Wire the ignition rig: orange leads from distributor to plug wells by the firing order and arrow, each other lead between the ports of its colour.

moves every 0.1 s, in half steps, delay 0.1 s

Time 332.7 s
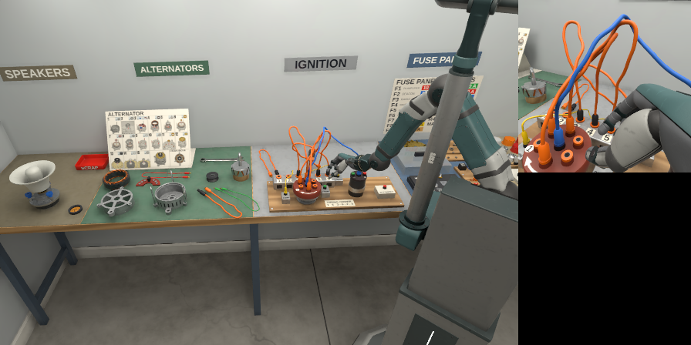C535 R575711550438578506493487599011t515529625i515565625m507543574e637597488

R595440497505504480500
R595434506507502477500
R594430517508500475500
R589434536508500470500
R581442557507498468500
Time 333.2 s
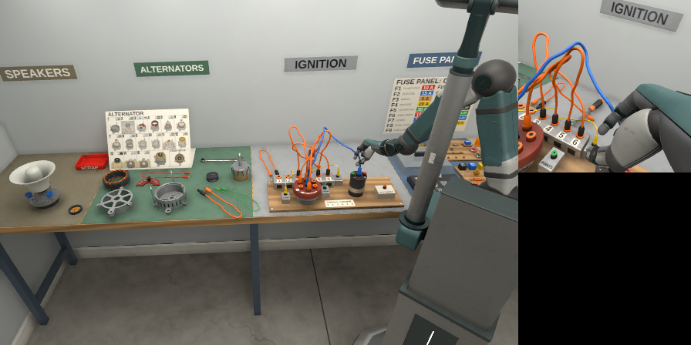C535 R600695550453587513493482598010t515529625i515565625m507543574e656583473

R558460586507494468500
R534480610507490468500
R513498620505488471500
R502510621506486474500
R489528615506486478500
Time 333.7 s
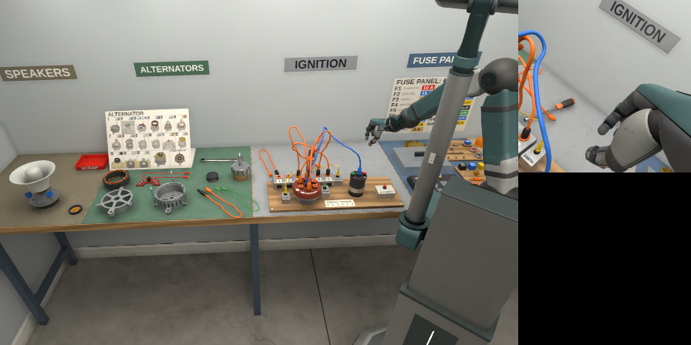C535 R614686574479596516481480596010t515529625i515565625m507543574e659584477

R476542609506486483500
R462556597506486487500
R455566585504488491500
R452570581505490494500
R451570578505490494500
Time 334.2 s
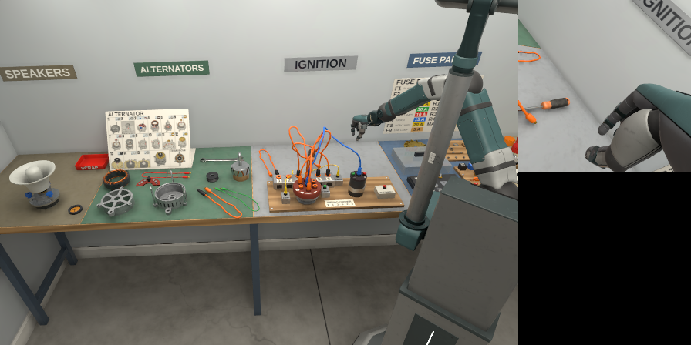C535 R606699602492598518465481592010t515529625i515565625m507543574e650601501

R448574570505488494500
R445574558505488494500
R444572537504488495500
R447570519504490497500
R452562503504492500500
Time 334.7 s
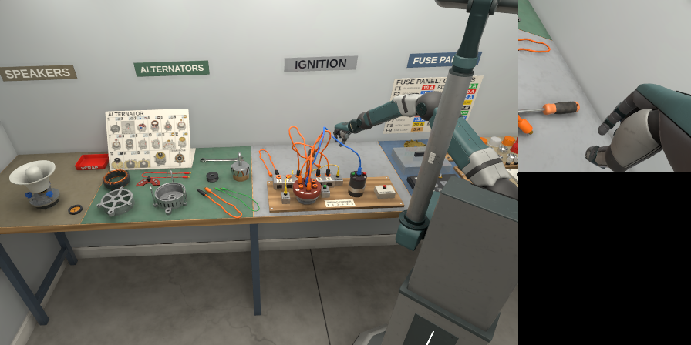C535 R593718619497598520454481587010t515529625i515565625m507543574e640625517

R456556494503492499500
R461550490503492499500
R461548488503494499500
R461548488502494501500
R466544488500494500500
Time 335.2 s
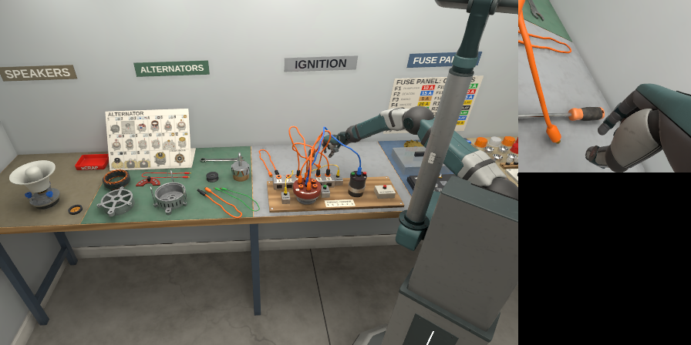C535 R581733619497598522448480583010t515529625i515565625m507543574e634639520

R479526492
hold
R500500500
R500500500
R498502499t500498500i500502500
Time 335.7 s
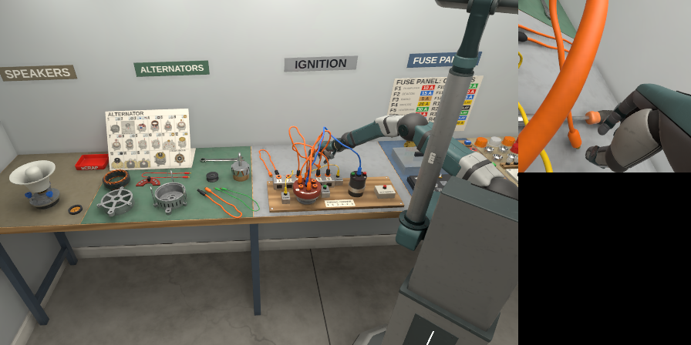C535 R577740617497598522445480581010t515529625i515565625m507543574e632644520

R488514497500498500500
R478526496503496499500
R479532498503496499500
R487530500500498500500
R493522501
